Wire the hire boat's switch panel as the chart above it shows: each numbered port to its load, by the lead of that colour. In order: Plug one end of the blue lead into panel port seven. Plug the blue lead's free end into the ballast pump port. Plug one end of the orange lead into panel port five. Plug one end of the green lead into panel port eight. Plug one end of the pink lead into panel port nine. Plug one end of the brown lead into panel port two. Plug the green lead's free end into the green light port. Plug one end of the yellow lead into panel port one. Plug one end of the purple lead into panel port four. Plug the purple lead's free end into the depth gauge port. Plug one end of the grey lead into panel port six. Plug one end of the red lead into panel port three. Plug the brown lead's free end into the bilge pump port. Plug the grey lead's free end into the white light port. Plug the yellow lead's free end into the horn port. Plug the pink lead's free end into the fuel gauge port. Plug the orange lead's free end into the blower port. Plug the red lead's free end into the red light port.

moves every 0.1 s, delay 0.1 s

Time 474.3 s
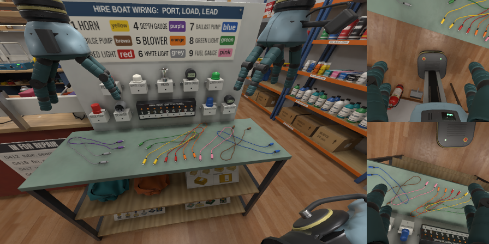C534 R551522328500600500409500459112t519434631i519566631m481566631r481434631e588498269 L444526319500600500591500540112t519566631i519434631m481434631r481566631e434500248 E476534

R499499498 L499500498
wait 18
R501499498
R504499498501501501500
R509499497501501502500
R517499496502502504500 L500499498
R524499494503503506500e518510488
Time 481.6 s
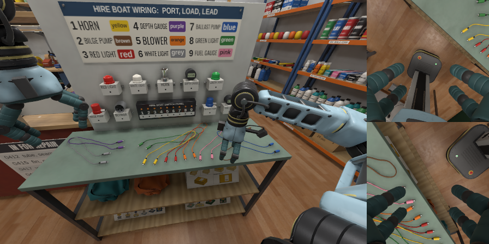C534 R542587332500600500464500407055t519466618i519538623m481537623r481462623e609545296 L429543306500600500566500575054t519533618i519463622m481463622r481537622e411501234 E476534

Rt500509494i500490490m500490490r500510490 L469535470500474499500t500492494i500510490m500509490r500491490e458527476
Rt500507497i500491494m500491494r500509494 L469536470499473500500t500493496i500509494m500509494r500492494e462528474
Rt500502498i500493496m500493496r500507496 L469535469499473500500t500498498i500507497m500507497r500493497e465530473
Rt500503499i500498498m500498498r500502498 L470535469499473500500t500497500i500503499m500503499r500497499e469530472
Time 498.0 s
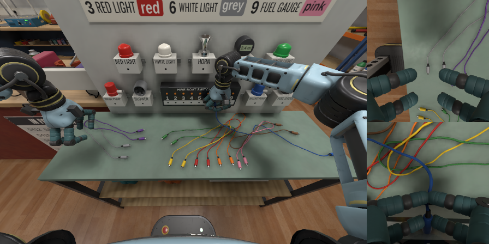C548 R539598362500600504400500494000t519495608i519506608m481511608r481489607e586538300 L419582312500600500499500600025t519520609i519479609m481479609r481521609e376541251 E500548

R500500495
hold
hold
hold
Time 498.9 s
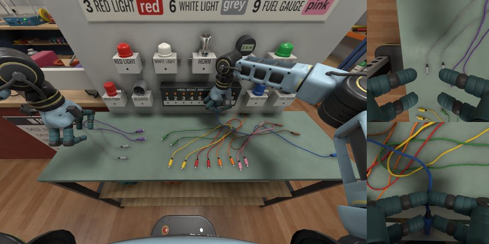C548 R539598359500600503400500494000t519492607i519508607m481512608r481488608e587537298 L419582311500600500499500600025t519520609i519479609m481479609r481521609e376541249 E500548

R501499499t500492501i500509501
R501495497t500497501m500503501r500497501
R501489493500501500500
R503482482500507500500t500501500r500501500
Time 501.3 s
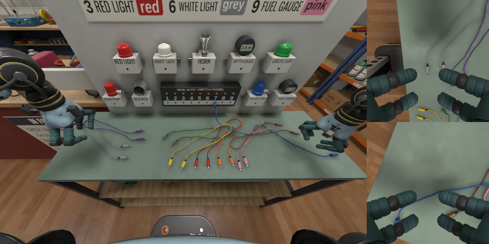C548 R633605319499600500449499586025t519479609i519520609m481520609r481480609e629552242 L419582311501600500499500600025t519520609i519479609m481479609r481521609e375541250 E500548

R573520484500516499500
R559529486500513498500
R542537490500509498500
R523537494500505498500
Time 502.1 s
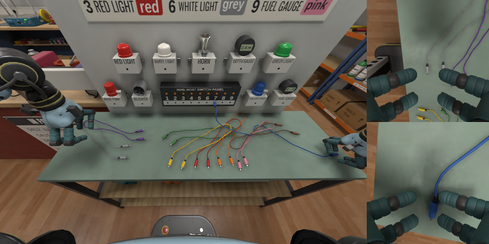C548 R663623312499600499470500595025t519479609i519520609m481520609r481480609e628553246 L419582311500600500499500600025t519520609i519479609m481479609r481521609e375541250 E500548

hold
hold
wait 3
R498499499
hold
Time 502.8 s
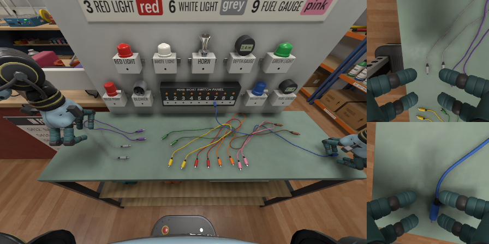C548 R663623312499600500470500595025t519479609i519520609m481520609r481480609e628553246 L419582311500600500499500600025t519520609i519479609m481479609r481521609e375541250 E500548

hold
hold
R496498502500505500500
R494498504500509499500
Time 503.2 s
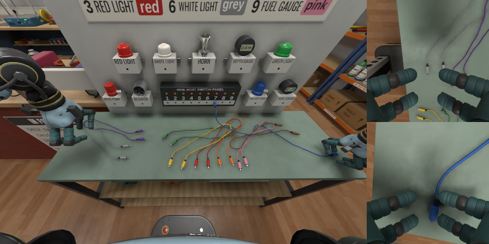C548 R663623312499600500470500596025t519479609i519520609m481520609r481480609e628553246 L419582311500600500499500600025t519520609i519479609m481479609r481521609e375541250 E500548

R492498507500512499500
R492498506500512499500
R494498504501509500500
hold
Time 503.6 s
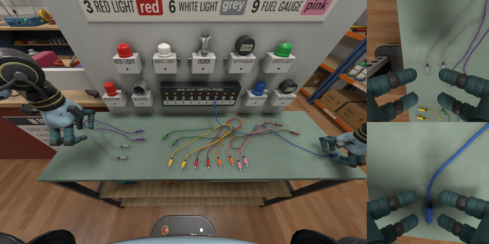C548 R660623315500600499483501599025t519479609i519520609m481520609r481480609e628553247 L419582311500600500499500600025t519520609i519479609m481479609r481521609e375541250 E500548

R498499500
hold
hold
R500505500t500505500i500495501m500495500r500505500
R500510499
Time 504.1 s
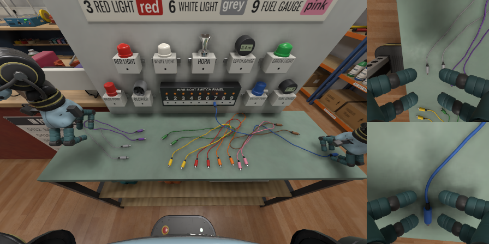C548 R660623315500600500486500599025t519479609i519520609m481520609r481480609e628553247 L419582311500600500499500600025t519520609i519479609m481479609r481521609e375541250 E500548

R500513499t500505500i500495500m500495500r500505500
R500512499t500505500i500495500m500495500r500505500
R500508499t500505500i500495500m500495500r500505500
Rt500505500i500495500m500495500r500505500
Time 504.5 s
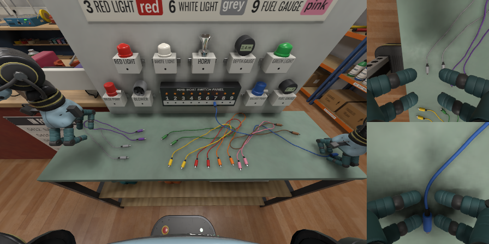C548 R660627315500600500486500599014t519485609i519515609m481515609r481485609e628553248 L419582311500600500499500600025t519520609i519479609m481479609r481521609e375541250 E500548

Rt500505500i500495500m500501500r500500501
Rt500505500i500495500m500501500r500499500
Rt500505500i500495500
Rt500504501i500496501
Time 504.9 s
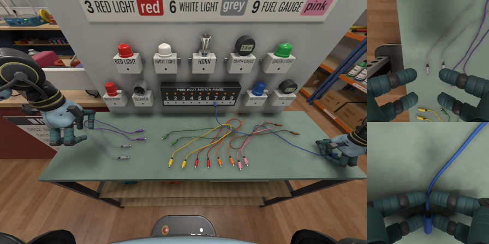C548 R660627315500600500486500599003t519491609i519510609m481513609r481487609e628553248 L419582312501600500499500600025t519520609i519479609m481479609r481521609e376541250 E500548

R500503499t500504501i500496501
R500503499499500500500t500501499i500498499m500498499r500502499
Rt500504497i500493495m500492496r500508496
Rt500507494i500488491m500488492r500512492
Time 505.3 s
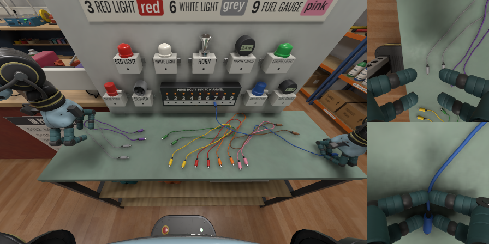C548 R660627315500600500486500599000t519494609i519508609m481514609r481486609e628553249 L419582312501600500499500600025t519520609i519479609m481479609r481521609e376541250 E500548

R500502499t500508494i500488491m500488492r500512492
R500498499
R500486499
R499471500
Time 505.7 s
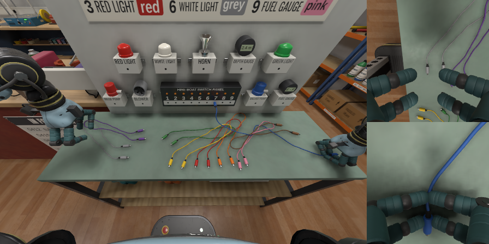C548 R660627315500600499486501599000t519494608i519507608m481511608r481489608e628553249 L419582311500600500499500600025t519520609i519479609m481479609r481521609e376541250 E500548

R493454501501497500500
R483446504500492500500
R463452510500482500500
R445464516500472499500
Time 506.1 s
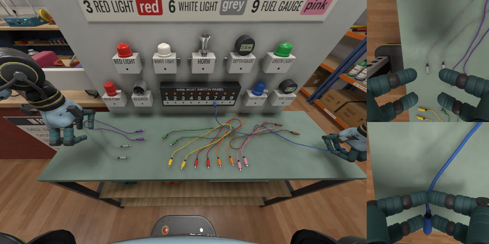C548 R658615316500600500483500598000t519494608i519507608m481511608r481489608e628552245 L419582311500600500499500600025t519520609i519479609m481479609r481521609e375541250 E500548

R431475521500465499500
R426480522500462500500
R424481523500462500500
R424482523500461500500
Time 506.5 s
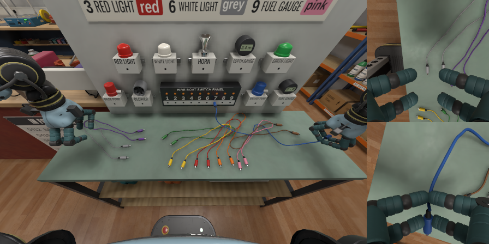C548 R641605321502600501454500589000t519494608i519507608m481511608r481489608e628551246 L419582311500600500499500600025t519520609i519479609m481479609r481521609e375541250 E500548

R424482524500461500500e493488530
R425482524500461501500e491486534
R425482525500461501500e488484538
R428483526501462501500e484484542
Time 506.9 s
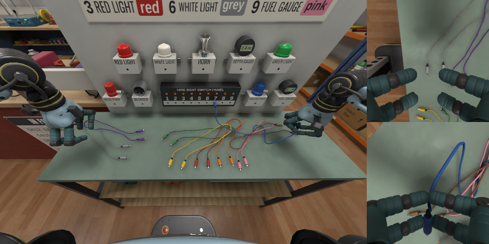C548 R613599330502600501417501555000t519494608i519507608m481511608r481489608e626548255 L419582311500600500499500600025t519520609i519479609m481479609r481521609e375541250 E500548

R439490529501465501500e481486543
R454498532501469501500e480489540
R473508535500475501500
R488514536500481501500
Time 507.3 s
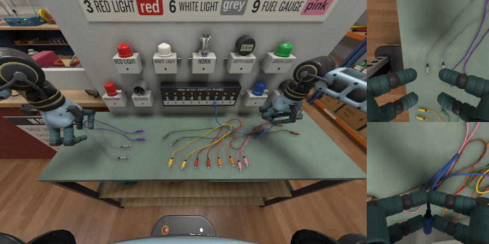C548 R592594340501600502401501517000t519494608i519507608m481511608r481489608e621543268 L419582311500600500499500600025t519520609i519479609m481479609r481521609e376541250 E500548

R497514531501488501500
R499509523
R500504513
hold
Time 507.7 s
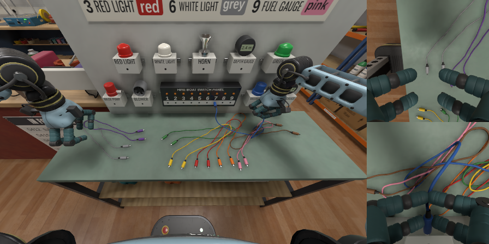C548 R589599351500600502400500500000t519494608i519507608m481511608r481489608e615543277 L419582311500600500499500600025t519520609i519479609m481479609r481521609e375541249 E500548

hold
R500499499
hold
hold
hold
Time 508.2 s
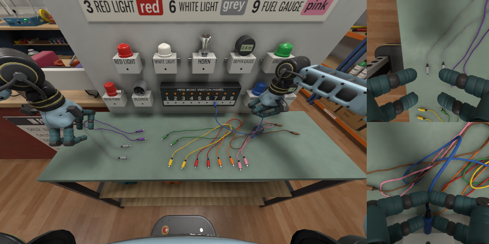C548 R589599353500600503400500499000t519494608i519507608m481511608r481489608e614543279 L419582311500600500499500600025t519520609i519479609m481479609r481521609e375541249 E500548

hold
hold
R501500499
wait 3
R500499503501499499500t500508493i500487489m500487490r500513490
R500499507501498499500t500510492i500485488m500486489r500515489
R499499511501497500500i500485487m500485488r500515488
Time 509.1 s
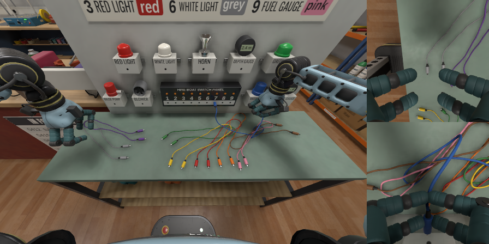C548 R589599353500600503400500499000t519494608i519507608m481511608r481489608e614543279 L419582311500600500499500600025t519520609i519479609m481479609r481521609e375541250 E500548

R499500514501497500500
R499500514
R500500514
R500500512
